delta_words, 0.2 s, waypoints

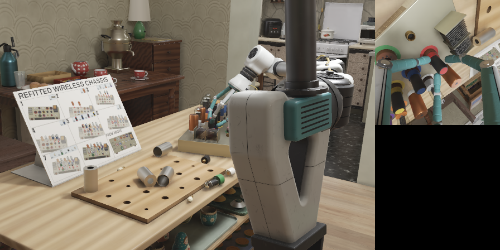R 113 446 1612, -55 83 -9, -82 -56 -10, 34, tips 0 -23 199, 21 11 199, -21 12 199. Base. Camera 548, 1 28 96, 100 -3 0

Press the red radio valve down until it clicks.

R left 2 up 1 near 1 tipaway 1 tipright 6 open 2t500499501i501501501m500501500 B500500500
